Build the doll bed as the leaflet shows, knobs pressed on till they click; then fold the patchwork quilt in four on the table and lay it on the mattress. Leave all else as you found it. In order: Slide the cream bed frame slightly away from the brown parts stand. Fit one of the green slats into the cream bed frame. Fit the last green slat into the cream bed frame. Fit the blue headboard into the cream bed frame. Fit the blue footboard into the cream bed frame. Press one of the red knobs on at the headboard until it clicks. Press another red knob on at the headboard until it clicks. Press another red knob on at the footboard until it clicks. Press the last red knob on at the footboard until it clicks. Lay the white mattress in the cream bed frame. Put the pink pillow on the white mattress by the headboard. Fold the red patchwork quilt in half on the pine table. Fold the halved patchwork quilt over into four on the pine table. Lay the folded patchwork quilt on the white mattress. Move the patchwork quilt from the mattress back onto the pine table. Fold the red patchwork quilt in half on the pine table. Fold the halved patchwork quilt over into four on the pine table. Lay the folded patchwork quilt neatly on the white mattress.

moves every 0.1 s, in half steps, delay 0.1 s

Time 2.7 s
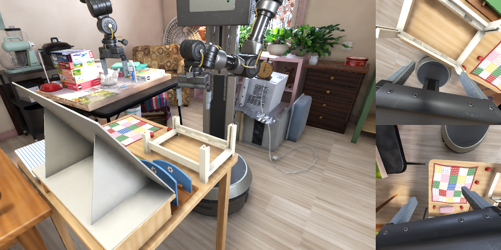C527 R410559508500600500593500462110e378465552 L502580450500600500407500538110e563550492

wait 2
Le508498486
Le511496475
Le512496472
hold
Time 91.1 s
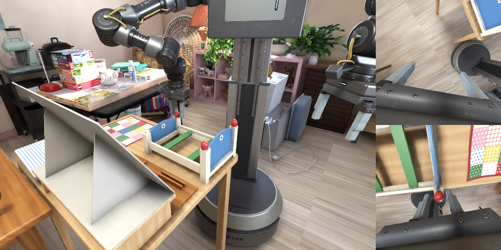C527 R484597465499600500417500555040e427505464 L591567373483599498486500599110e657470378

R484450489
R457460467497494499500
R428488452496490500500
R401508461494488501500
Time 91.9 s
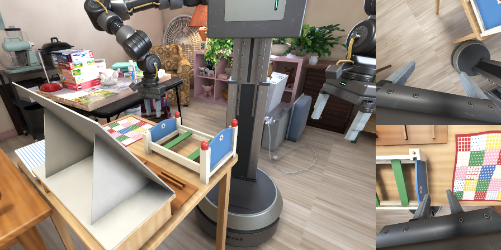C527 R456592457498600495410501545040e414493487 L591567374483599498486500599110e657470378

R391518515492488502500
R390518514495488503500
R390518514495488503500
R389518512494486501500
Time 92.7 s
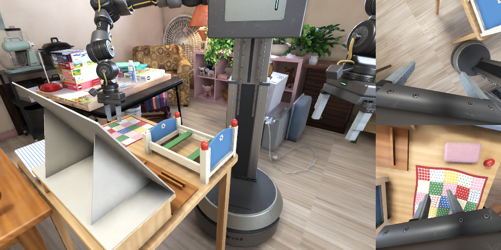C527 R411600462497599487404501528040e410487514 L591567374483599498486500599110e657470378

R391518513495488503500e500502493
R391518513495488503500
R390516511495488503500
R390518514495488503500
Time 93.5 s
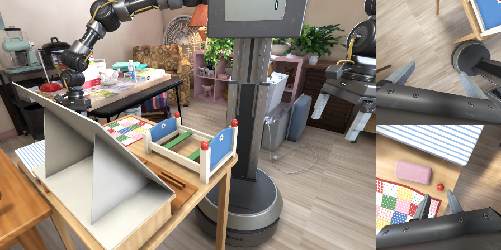C527 R371608466498598479401501512040e411495506 L591567374483599498486500599110e657470378

R497506499
hold
hold
R500530493
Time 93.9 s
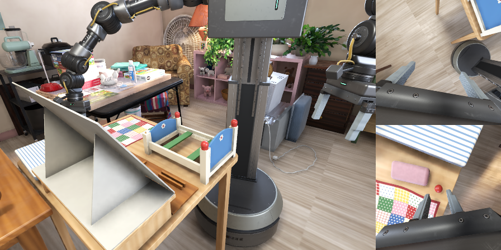C527 R370610466497598479401500513040e412497504 L591567374483599498486500599110e657470378

R499558487
R501562486
R498542489
R500520496
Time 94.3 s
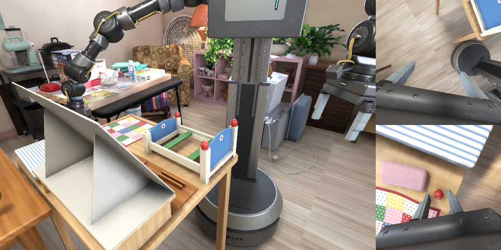C527 R370620464498598479401500513040e415506498 L591567373483599498486500599110e657470378

hold
hold
hold
R499500498500500500460
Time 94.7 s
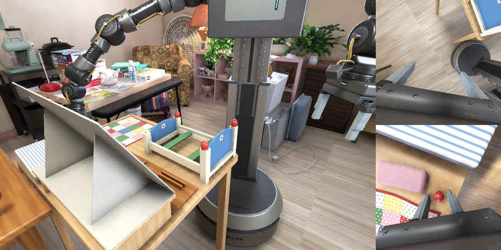C527 R370621464497598479401500513040e417509496 L591567374483599498486500599110e657470378

hold
hold
hold
hold
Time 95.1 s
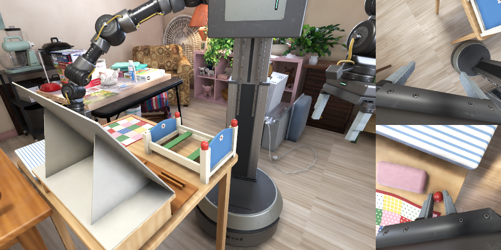C527 R370621463497598479401500513023e417509496 L591567373483599498486500599110e657470378

hold
R500496500
R500480500
R508462498
R540456486
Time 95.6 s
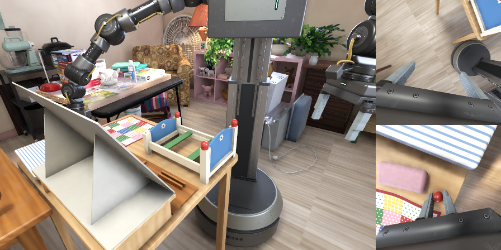C527 R370620463497598479401500513023e416507497 L591567373483599498486500599110e657470378

R575458470500498500500
R597464459
R602468456501496497500
R605470457e492468507
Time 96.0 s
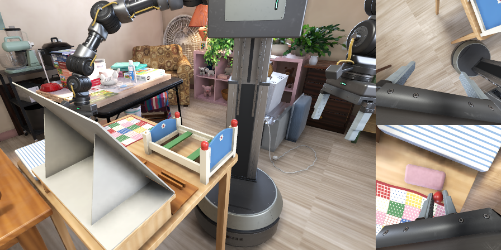C527 R380612459497598479401499512023e412496504 L591567374483599498486500599110e657470378

R602470456
R603472458500498500500
R603472458500496500500
R605472457
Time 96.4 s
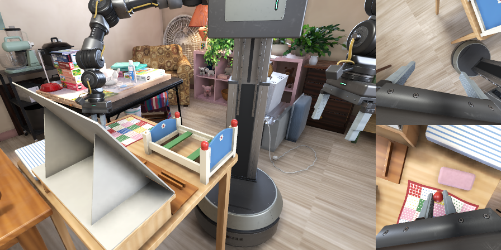C527 R403605450498598479401500511023e411490505 L591567373483599498486500599110e657470378

R602472456
R602472456502498499500
R602470456
R601472459500496500500e508502442
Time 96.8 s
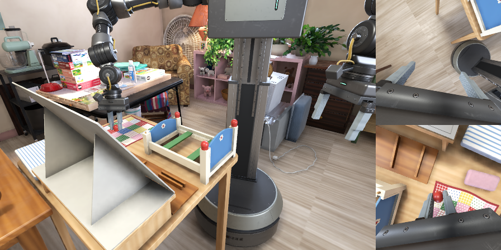C527 R425599441498598479400500509023e411490500 L591567374483599498486500599110e657470378

R604472455e509498432
R604472455
R599476458502498499500
R567494472
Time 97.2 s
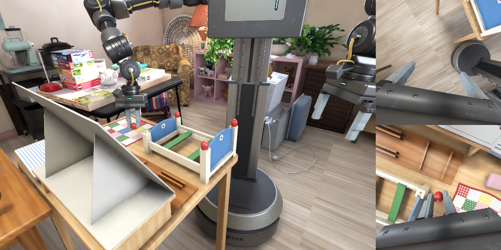C527 R446593433498598479400500507023e413491487 L591567374483599498486500599110e657470378

R532510488
R508514498
hold
hold
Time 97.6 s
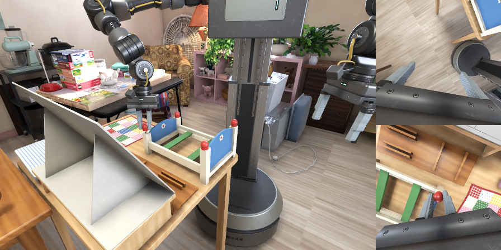C527 R455594429498598480400500506023e416493479 L591567373483599498486500599110e657470378

hold
R500504500
R499510503
R499512503
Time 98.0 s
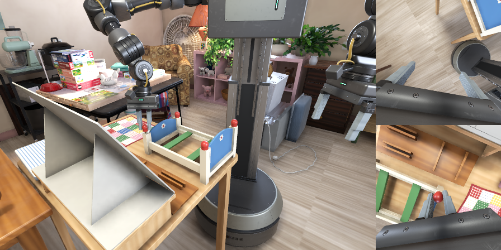C527 R455594429499598480400500506023e416493479 L591567373483599498486500599110e657470378

R498510501
R500510500
R500510500
R500512500
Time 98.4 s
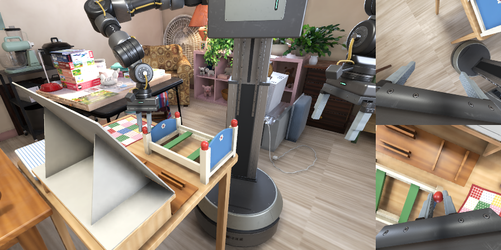C527 R455596429499598480400500506023e416495479 L591567374483599498486500599110e657470378

R500512500
R500516500
R500520500
R500520500
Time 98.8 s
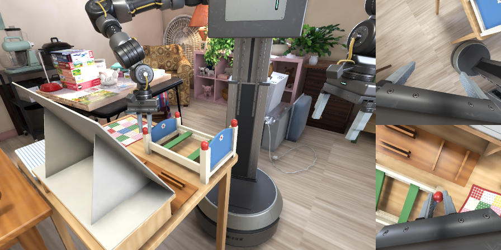C527 R455597429498598479400499506023e417495479 L591567374483598497486500599110e657470378

hold
R500508500500498500500
R500502500
R500494500
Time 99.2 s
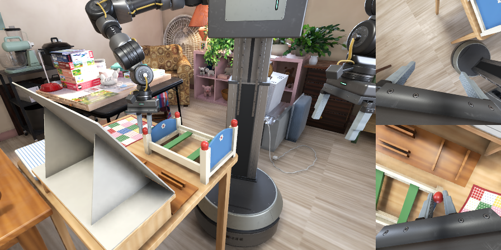C527 R455598429499598479400500506023e417496479 L591567374483599498486500599110e657470378

R500490500
R500488500
hold
hold
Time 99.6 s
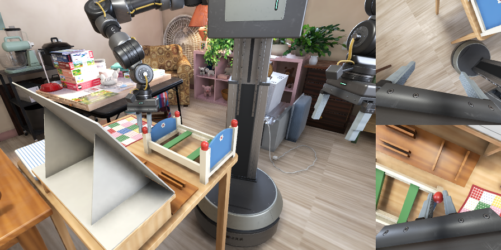C527 R455597429498598479400499505023e416495479 L591567373483599498486500599110e657470378

hold
R500498500499500498523
hold
hold
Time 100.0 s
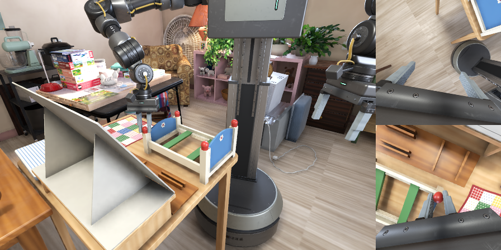C527 R454597429499598479400500505023e416495479 L591567373483599498486500599110e657470378

hold
hold
hold
R501496502
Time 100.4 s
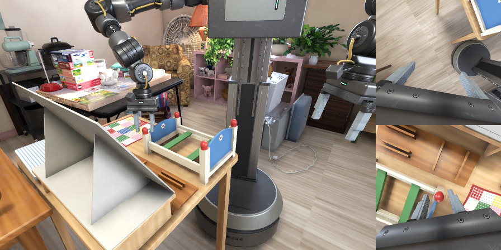C527 R455596429499598479400500506046e416495480 L591567374483599498486500599110e657470378

R498474508500502500500
R491454512499506498500
R480462509491514493500
R469482507485524490500
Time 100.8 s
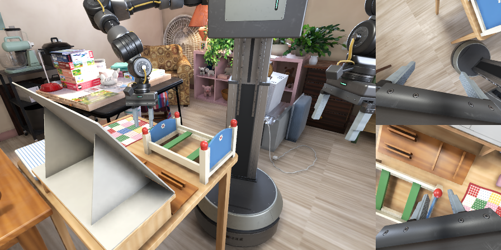C527 R454592430499598478400500507046e415492482 L591567373483599498486500599110e657470378

R459496505481532488500
R455500503481532488500
R455502503481532488500
R457500502480532489500
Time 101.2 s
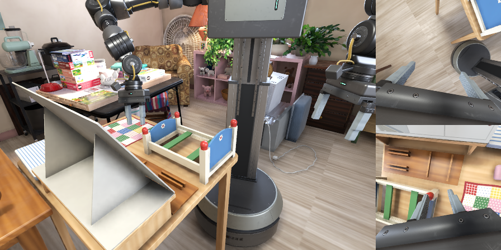C527 R446589431501595468404510526046e412491496 L591567374483599498486500599110e657470378

R455498503480532489500
R455498506480532489500
R455500506480532489500
R454500504480532489500
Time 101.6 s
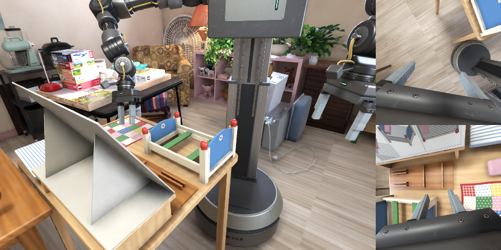C527 R437589432500589455414523545046e411490508 L591567373483599498486500599110e657470378

R454500504481532488500
R454498504481532488500
R454498504480532489500
R454500504480532489500
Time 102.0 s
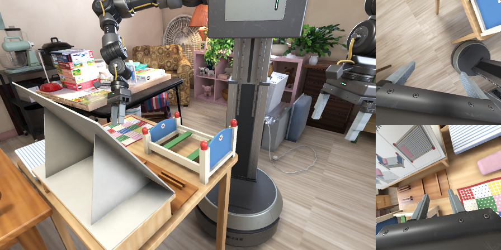C527 R426589433495582443430538561046e411490516 L591567373483599498486500599110e657470378

R455502506480532489500
R453502507480532489500
R456504507481532488500e501504506
R456506505481532488500
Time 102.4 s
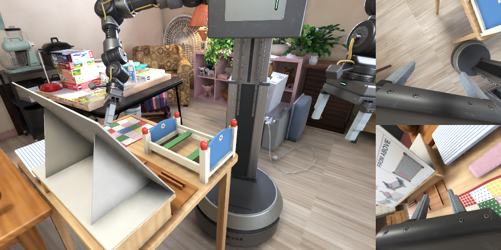C527 R417590434487574434449553568046e411491520 L591567374483599498486500599110e657470378

R457508502480532489500
R457512506481532488500
R457514506481532488500
R457514506480532489500
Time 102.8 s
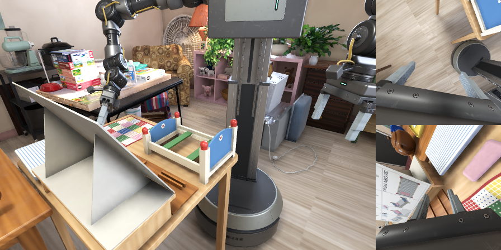C527 R409591434479567429468564570046e412494520 L591567373483599498486500599110e657470378

R459518505481532491500
R460518507482532490500
R462522506481532488500
R460524507480532489500
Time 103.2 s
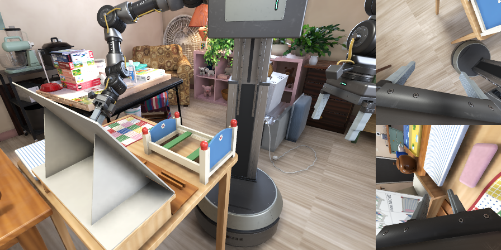C527 R400595436467559426492576564046e413499518 L591567373483599498486500599110e657470378

R462526506480534489500
R461526509482534490500
R463526508482532490500
R463526508481532488500
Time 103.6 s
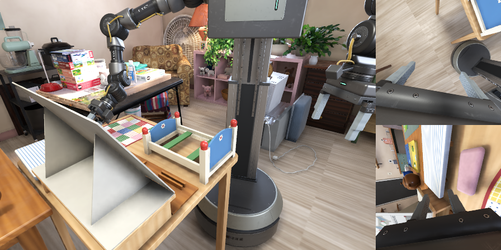C527 R392601437454552428512584553046e415507516 L591567374483599498486500599110e657470378

R462526506481532488500e516538479
R462526506482532490500e516534479
R470522497487522494500
R479520492
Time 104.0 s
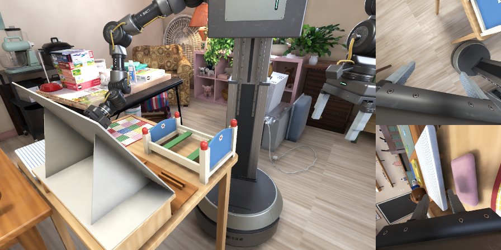C527 R384606438443547433529588537046e419515512 L591567374483599498486500599110e657470378

R486510492500504500500
hold
R500498500500500500500
hold
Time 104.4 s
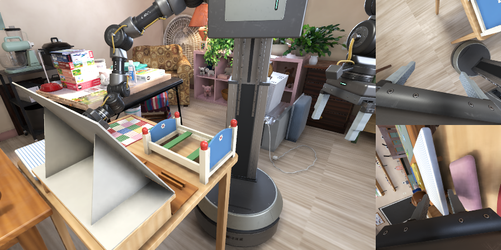C527 R381608436442547434531588535046e420518510 L591567373483599498486500599110e657470378

hold
R481514479
R461528458
R460532452
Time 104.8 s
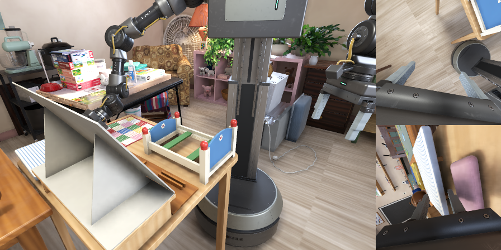C527 R380609435442547433531588535046e421519509 L591567374483599498486500599110e657470378

R469524463498502501500
R481502479489502509500
R493480492479500519500
R501468502473500525500
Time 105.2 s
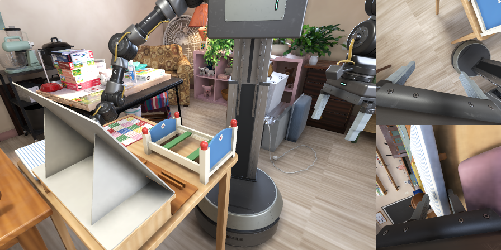C527 R373613427441543432529590532046e426527501 L591567373483599498486500599110e657470378

R502468503473500525500
R501478502482500517500
hold
hold
